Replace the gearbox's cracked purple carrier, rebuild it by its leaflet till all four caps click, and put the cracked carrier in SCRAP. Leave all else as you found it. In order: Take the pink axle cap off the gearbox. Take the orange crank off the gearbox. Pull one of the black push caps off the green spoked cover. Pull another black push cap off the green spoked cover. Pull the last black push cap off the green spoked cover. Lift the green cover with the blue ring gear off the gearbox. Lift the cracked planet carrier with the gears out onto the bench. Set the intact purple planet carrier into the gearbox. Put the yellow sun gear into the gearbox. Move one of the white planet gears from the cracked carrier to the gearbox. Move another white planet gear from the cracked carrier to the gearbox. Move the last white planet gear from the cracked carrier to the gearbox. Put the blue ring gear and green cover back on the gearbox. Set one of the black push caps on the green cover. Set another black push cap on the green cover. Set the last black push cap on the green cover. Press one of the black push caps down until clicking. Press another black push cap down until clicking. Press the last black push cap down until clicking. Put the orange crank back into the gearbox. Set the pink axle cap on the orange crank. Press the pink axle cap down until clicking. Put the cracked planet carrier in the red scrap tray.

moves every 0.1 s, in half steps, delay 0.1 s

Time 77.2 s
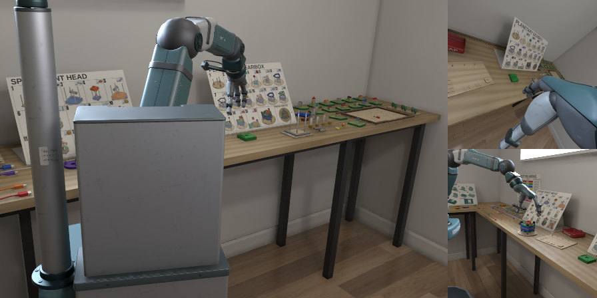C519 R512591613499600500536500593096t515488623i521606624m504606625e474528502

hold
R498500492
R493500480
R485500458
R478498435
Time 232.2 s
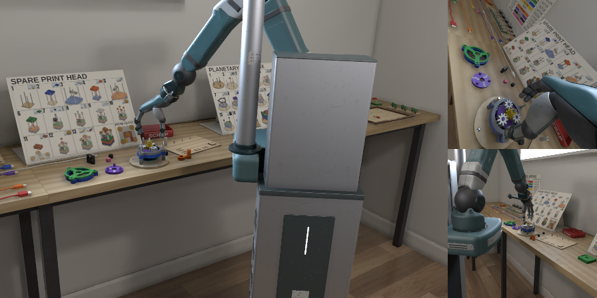C519 R442615607500600500408500540066t515506624i524587625m507587625e526498575

hold
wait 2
R491496495500498500500t500490500i500511500m500510500
R480494487500496500500t500484500i500514501m500516500
R461496472500490500500
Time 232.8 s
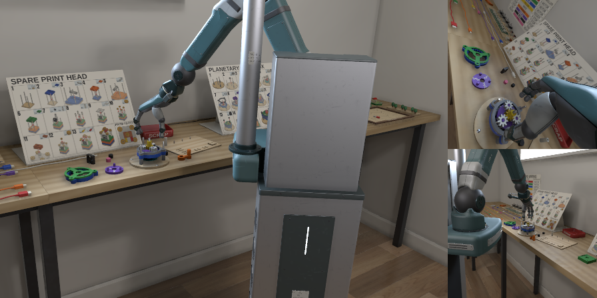C519 R440614606500600500408500538084t515498624i524597626m507596625e525498575

R442498457500486500500i500507499
R428500445500484500500
R421502439500484500500
R417504437499484502500
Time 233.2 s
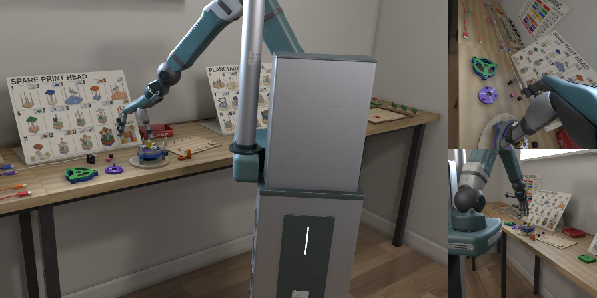C519 R426614595501600500404500528096t515490624i523600626m507603625e517502573

R417510437499484502500
R421522439500486500500
R422532441499486502500
R425540440499488502500
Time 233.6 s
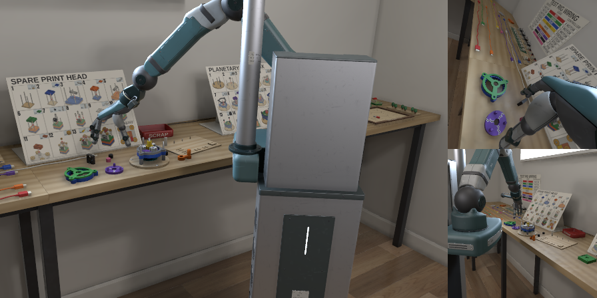C519 R409618583501600500401501517096t515490624i523599626m507603625e505510570

R426542441500488503500
R434540448500490503500
R444538455499492502500
R461530469500494500500
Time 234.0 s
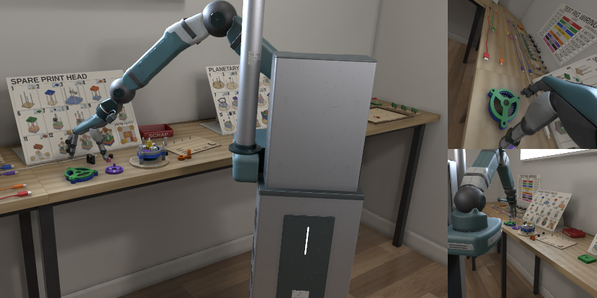C519 R395627572501600500400501510096t515490624i523599626m507603625e494521566

R477522481
R490510490
R498504496
hold
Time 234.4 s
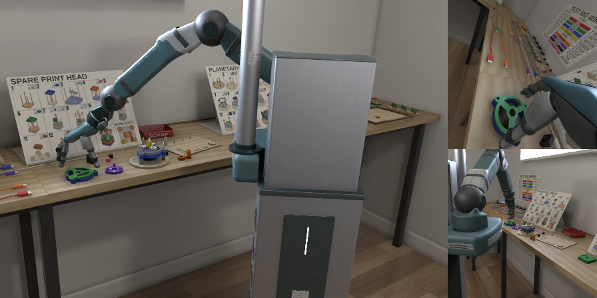C519 R392630570501600500400501508096t515490624i523599626m507603625e491525566

hold
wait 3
R499506502499502502500
R497516500
R496528499497502500500
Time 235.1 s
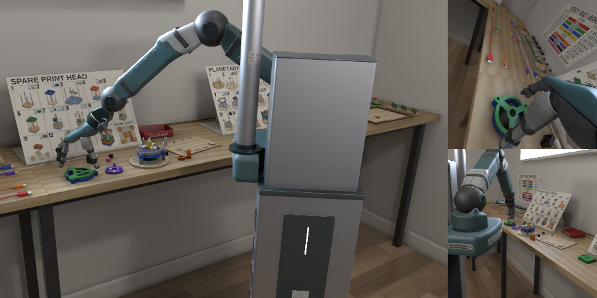C519 R392632570500600499400500509096t515490624i523599626m507603625e491525566

R496534499497504500500
R498530499
R500520500
R502510501
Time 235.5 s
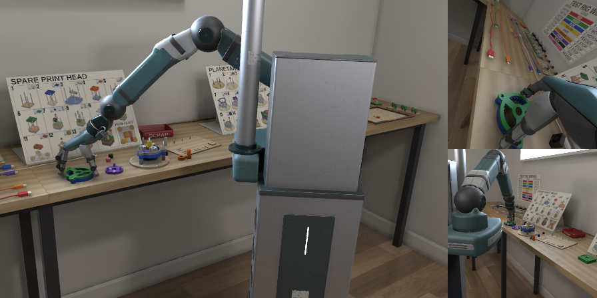C519 R391638569500600498401500511096t515490624i523599626m507603625e488529566

R502504501
hold
hold
Rt500512500i500493499m500488500
hold
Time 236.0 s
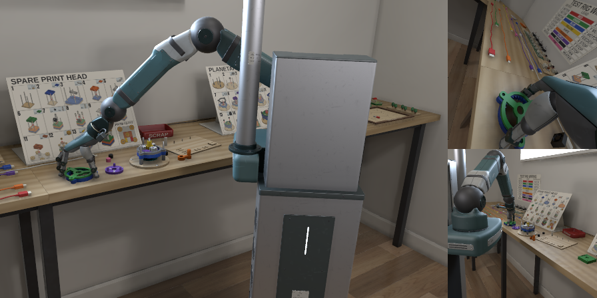C519 R391638570500600498401500511093t516492624i523599627m507602625e488529566

Rt500505500m500494500
Rt499500500i500504499m500499500
Rt500504501i500502500m500499500
Rt500510502i500500501m500496501
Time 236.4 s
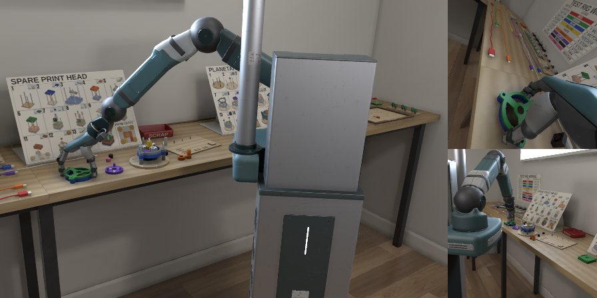C519 R391638570499600498401500511082t515498624i523596625m507595625e488529566

R500500500501498498500t500512501i500495501m500493501
Rt500509500
R498500499503498500500m500492500
R500502497503496500500m500494500
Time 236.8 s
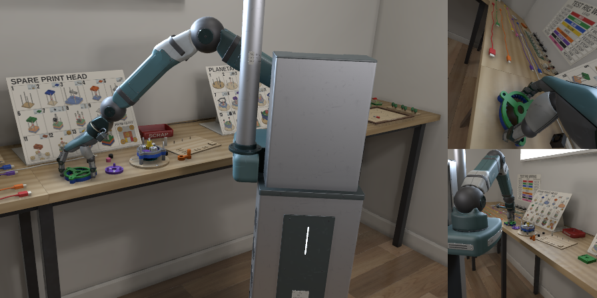C519 R391638570500600499400500509079t515500624i524594626m507594625e488529566

Rt500509501i500498500m500493500
R501500498
hold
hold
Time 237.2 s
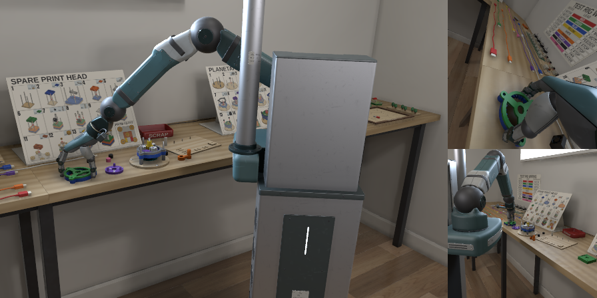C519 R391638570500600500400500508079t515500625i524594626m507594625e488529566

R501490498
R503476500
R509456507
R522444517500504500500
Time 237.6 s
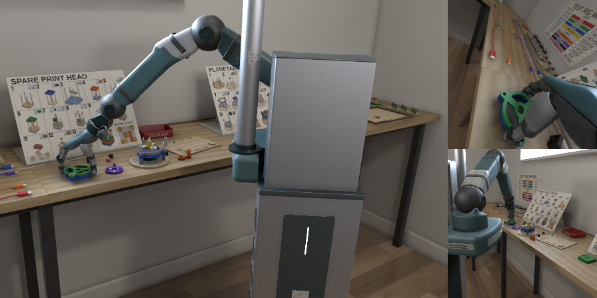C519 R392633570500600500400500508079t515500625i524594626m507594625e490526566

R542442534500506500500
R559448547500510500500
R570452556500512500500
R574454559500512500500
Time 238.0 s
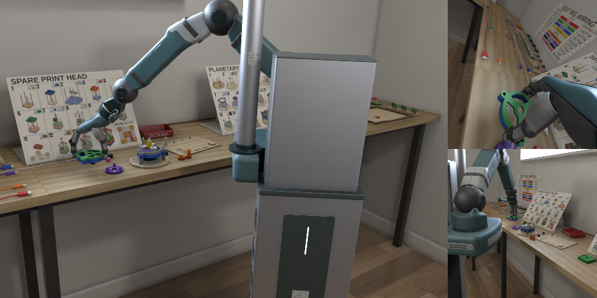C519 R403622579499600500401499515079t516500625i524594626m507594625e500514569

R575458560501512498500
R577462561500514497500
R579468565500516497500
R580476566500516500500t499509500
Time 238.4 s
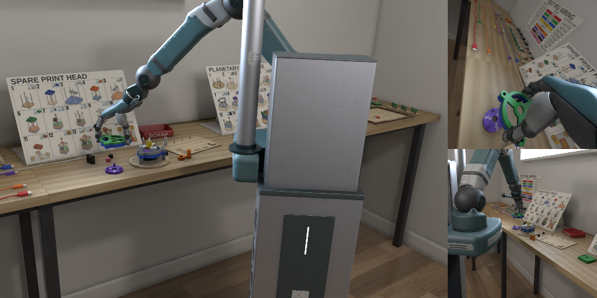C519 R419614591500600500403500525079t516500625i524594626m507594625e513504572

R582484568500516500500
R580490566501518498500
R569496558500516497500
R555504546500512497500
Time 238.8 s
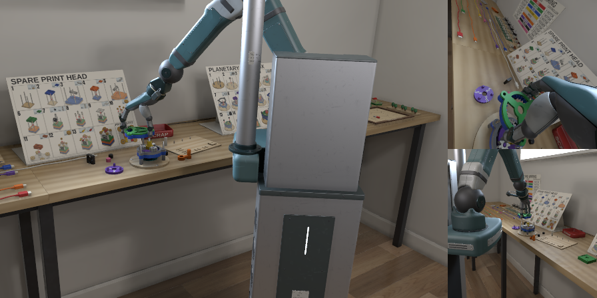C519 R435612604500600500407500536079t515500624i524594626m507594625e523499574

R535514530501508498500
R518520517
R507514508
hold
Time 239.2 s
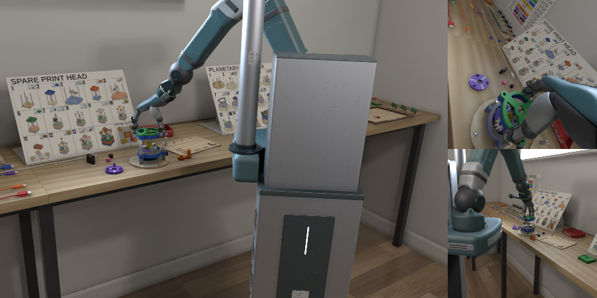C519 R440615608500600500408500539079t515500624i524594626m507594625e524499576

hold
R500500500
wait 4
R501502498499502502500
hold
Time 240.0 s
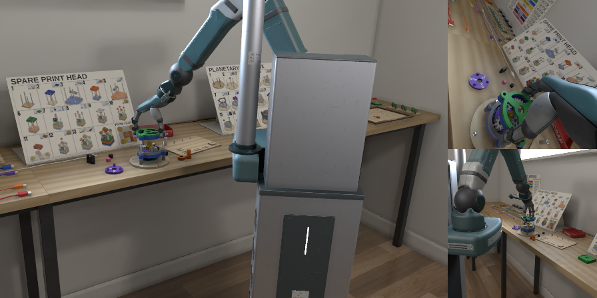C519 R440615608500600500408500540079t515500624i524594626m507594625e524499576

R503504500497502500500
R504506498497504500500
R504506498
R501508498
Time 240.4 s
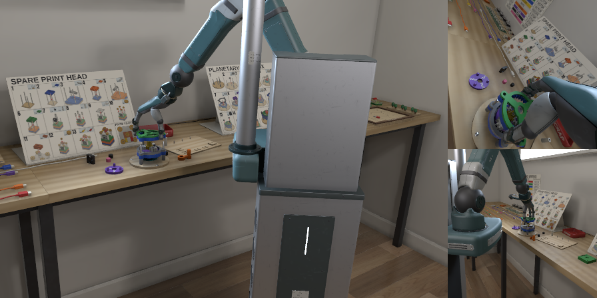C519 R441616607499600498409500542079t515500624i524594626m507594626e523499576

R500510500
R500510500
R500510500
R500510500
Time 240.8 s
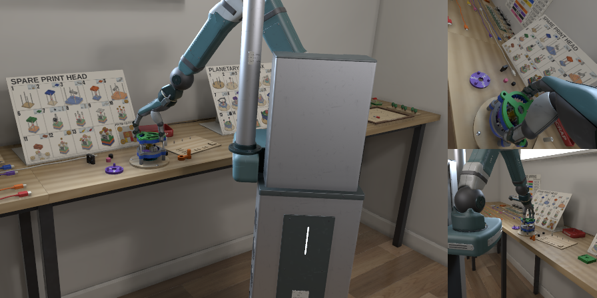C519 R441619607499600498409500542079t515500624i524594626m507594625e522500577

R500510500
R500510500
R500512500
R500512500
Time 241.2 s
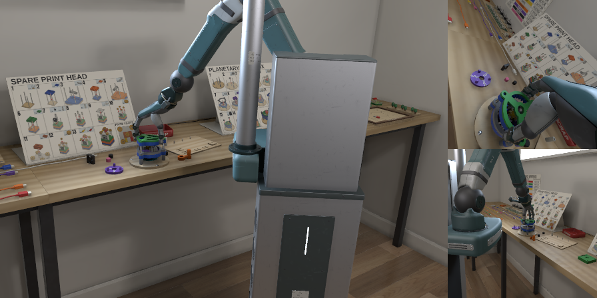C519 R440621607499600498409500542079t515500624i524594626m507594626e520501577

R500508500502498501500
R501504498503496500500
R501504498
R498506499501498498500
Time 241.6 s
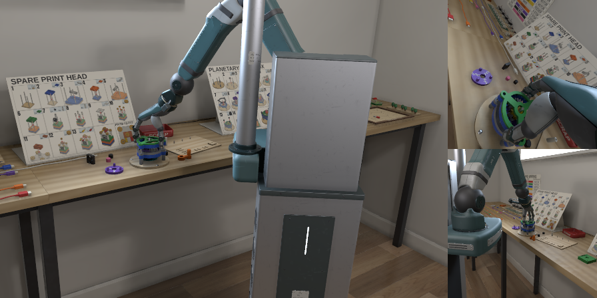C519 R441622607500600499409500541079t516501624i524594626m507594626e520501578

R498508499
R500510497
R501512498
R501512498t497509501i499497501m501494499
